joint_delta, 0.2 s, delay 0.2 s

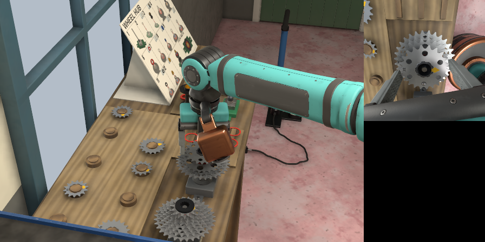R joints 23 -5 104 0 81 -135, 557 -217 117, 0 -1 -100, -93 -37 0, 90. Base. Camera 262 747 896, 28 -77 -57, -94 -34 0

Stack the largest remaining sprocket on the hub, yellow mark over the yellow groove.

R501502517502482499489
